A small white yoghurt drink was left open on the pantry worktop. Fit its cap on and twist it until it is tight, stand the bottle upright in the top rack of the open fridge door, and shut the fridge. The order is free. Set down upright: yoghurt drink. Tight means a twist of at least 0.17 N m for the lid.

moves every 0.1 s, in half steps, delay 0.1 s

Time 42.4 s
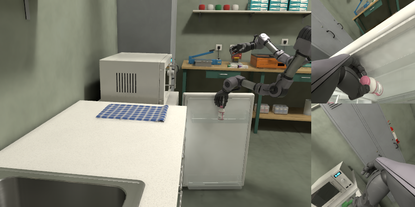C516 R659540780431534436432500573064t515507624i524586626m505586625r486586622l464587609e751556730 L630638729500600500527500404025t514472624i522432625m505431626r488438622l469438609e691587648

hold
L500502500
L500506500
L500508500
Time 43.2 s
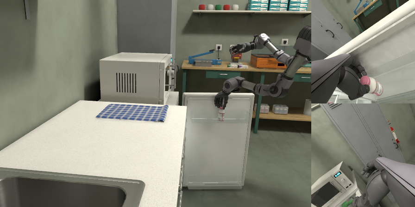C516 R659540780431534436432500573064t515507624i524586626m505586625r486586622l464587609e751556730 L630640729500600500527500404025t514472624i522432625m505431626r488438622l469438609e691587648

L500500500
L500498498
hold
hold
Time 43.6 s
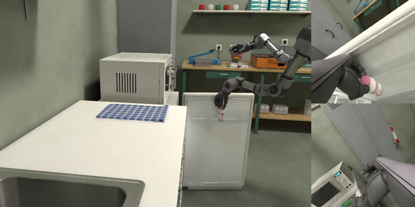C516 R659540780431534436432500573064t515507624i524586626m505586625r486586622l464587609e751556730 L630640729500600500527500404025t514472624i522432625m505431626r488438622l469438609e691587648

hold
hold
Lt504476492i499515496m500511496
L498500500t501493498i500504499m500503499
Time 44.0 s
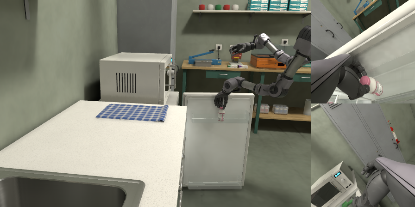C516 R659540780431534436432500573064t515507624i524586626m505586625r486586622l464587609e751556730 L630640729500600500527500404025t514472624i522432625m505431626r488438622l469438609e691587648

Lt500501500i500499500m500499500
Lr500499500l500499500
Lm500499500r500498500l500498500
Lt500500499i500499500m500499500r500498500
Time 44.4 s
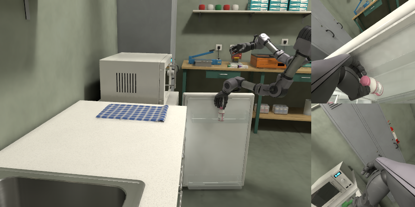C516 R659540780431534436432500573064t515507624i524586626m505586625r486586622l464587609e751556730 L630640729500600500527500404029t514474624i523430626m505429626r488438622l469437609e691587648

Lt500502500i500497500m500497500r500496500l499496500
Lt500504500i500496500m500496500r500496500l499496500
Lt500503500m500497500
L500494500t500503500i500499500m500500499r500497500l499497500
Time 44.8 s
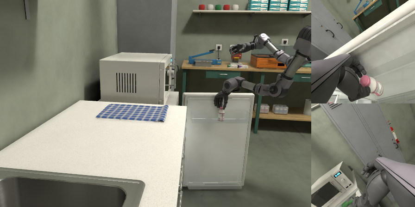C516 R659540780431534436432500573064t515507624i524586626m505586625r486586622l464587609e751556730 L630640729500600500527500404035t514477624i523427626m505426626r487434622l468433610e691587648

L500486500t500503500i500499500m500500499r499493500l499493500
L500470500i500500499m500501500
L500454500t501501500i500501500
L500432500
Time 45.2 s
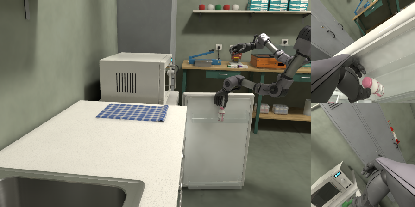C516 R659540780431534436432500573064t515507624i524586626m505586625r486586622l464587609e751556730 L630636729500600500527500404038t514480624i523426625m505426625r487427622l466426610e691587647

L500414500
L501402506
L502400514
L505418537500500500500
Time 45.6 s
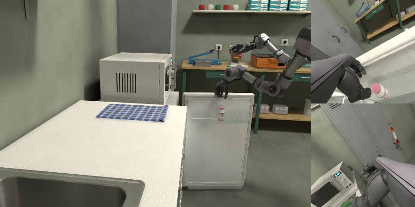C516 R659540780431534436432500573064t515507624i524586626m505586625r486586622l464587609e751556730 L630617729500600500527500404038t515480624i523427626m505426626r487426622l466426610e689587648

L506438561
L510466588500498500500
L512486607500496500500
L512498617
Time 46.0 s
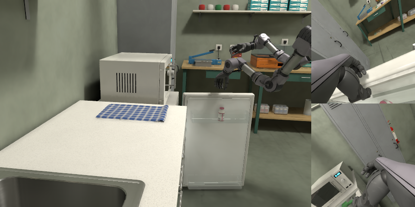C516 R659540780431534436432500573064t515507624i524586626m505586625r486586622l464587609e751556730 L631606744500600500529500404038t515480624i523427626m505426626r487426622l466426610e689582661

L512504617500498500500
L512518603
L509536580502498502500
L508556547
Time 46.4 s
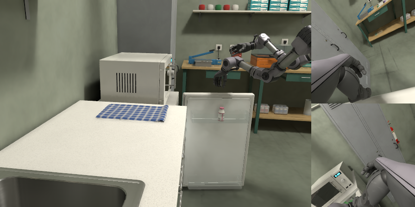C516 R659540780431534436432500573064t515507624i524586626m505586625r486586622l464587609e751556730 L634608766501600500530500405038t515480624i523427626m505426626r487426622l466426610e690571680

L503566521
L500564498500498500500
L500552488
L500534488
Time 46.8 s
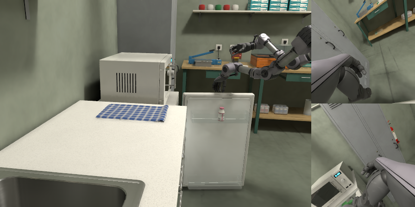C516 R659540780431534436432500573064t515507624i524586626m505586625r486586622l464587609e751556730 L635621770500600500531500405038t515480624i523427626m505426626r487426622l466426610e690567684

L499518492
L501508496
hold
L500500500
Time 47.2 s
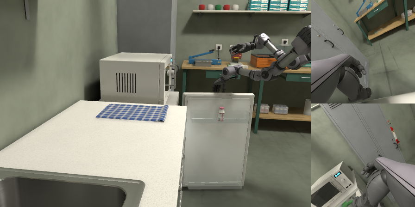C516 R659540780431534436432500573064t515507624i524586626m505586625r486586622l464587609e751556730 L635624769500600500531500405038t515480624i523427626m505426626r487426622l466426610e690568683

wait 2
L501500496
L501500490
L500500482
L502502472500500500500
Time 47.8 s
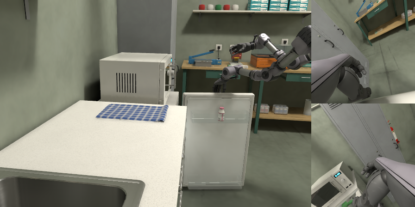C516 R659540780431534436432500573064t515507624i524586626m505586625r486586622l464587609e751556730 L635624768500600500531500405036t515478624i523427626m505426626r487426622l466426610e691569682

L503502462t499503501
L505502452t499504501
L504502444t499505501
L505502436
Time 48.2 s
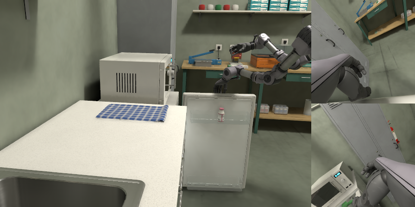C516 R659540780431534436432500573064t515507624i524586626m505586625r486586622l464587609e751556730 L635624761500600500531501405035t515477624i523427626m505426626r487426622l466426610e693575676

L502504424t499505500
L498504413
L493504406
L489502406t499505500
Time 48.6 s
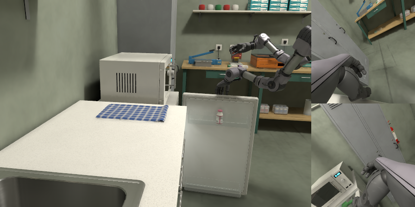C516 R659539780431534436432500573064t515507624i524586626m505586625r486586622l464587609e751556730 L635624747500600500531500405037t515478625i523427626m505426626r487426622l466426610e695583663

L483502407
L476502408
L472502411
L466500411t500502500
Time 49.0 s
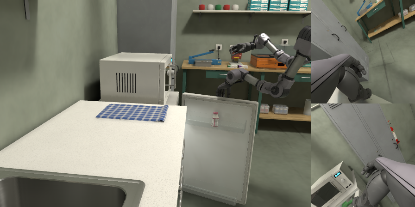C516 R659540780431534436432500573064t515507624i524586626m505586625r486586622l464587609e751556730 L632624727500600500531500405039t515481625i523427626m505426626r487426622l466426610e692588646

L461500414
L455500417
L448500420t499501500l500501500
L440500419500498500500t500498500
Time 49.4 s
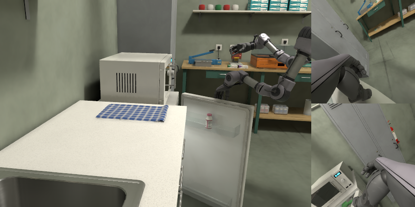C516 R659540780431534436432500573064t515507624i524586626m505586625r486586622l464587609e751556730 L625624710500600500530500405041t515482625i523427626m505426626r487426622l466423609e684587626

L436500423l501504500
L431502426t500498500l501505500
L428502434l501505500
L424500439t500499500
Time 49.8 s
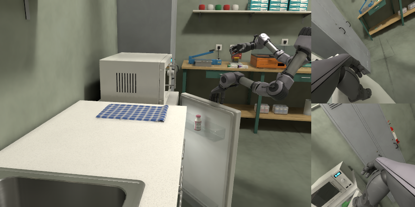C516 R659540780431534436432500573064t515507624i524586626m505586625r486586622l464587609e751556730 L613624694500600500530500405039t515481625i523427626m505426626r487426622l466425609e672579610

L423500445
L422500451
L425500457
L430500464
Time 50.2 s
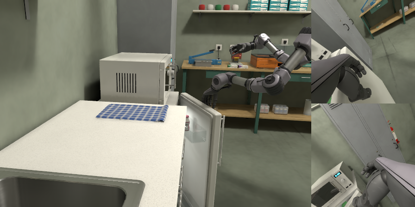C516 R659540780431534436432500573064t515507624i524586626m505586625r486586622l464587609e751556730 L597624683500600500530500405038t515480625i523427626m505426626r487426622l467427609e661570603

L439500473
L448500481l500499500
L454500484
L458500486l500498500
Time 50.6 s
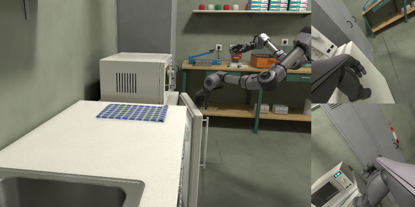C516 R659540780431534436432500573064t515507624i524586626m505586625r486586622l464587609e751556730 L584624677500600501531500405038t515480625i523427626m505426626r487426622l467428609e656566607

L463500489
L467500491l500498500
L473500494
L476500497
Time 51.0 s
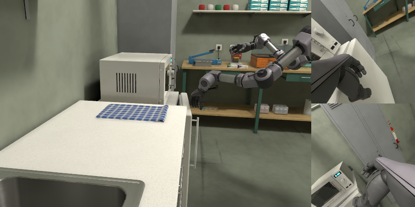C516 R659540780431534436432500573064t515507624i524586626m505586625r486586622l464587609e751556730 L576624674500600500531500405038t515480625i523427626m505426626r487426622l466426609e652563612

L478500497
L484500498
L490500499
L494500499
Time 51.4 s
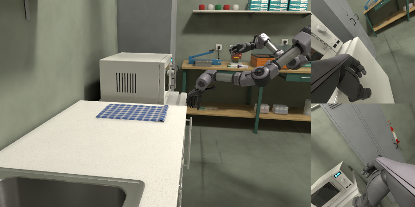C516 R659540780431534436432500573064t515507624i524586626m505586625r486586622l464587609e751556730 L572624673500600500531500405038t515480625i523427626m505426626r487426622l466425609e650562617

hold
L498500500
Ll500501500
hold
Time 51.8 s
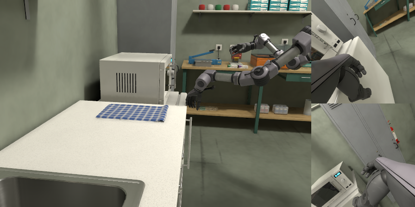C516 R659540780431534436432500573064t515507624i524586626m505586625r486586622l464587609e751556730 L571624673500600500531500405038t515480625i523427626m505426626r487426622l466425609e649562618

L502498498
L512496498
L527492496
L550484491
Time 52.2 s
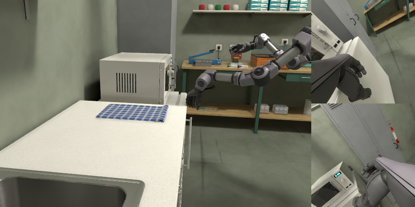C516 R659540780431534436432500573064t515507624i524586626m505586625r486586622l464587609e751556730 L572624673500600500531500405038t515480625i523427626m505426626r487426622l466426609e650562616

L566478489
L576476488
L574476490
L557482494
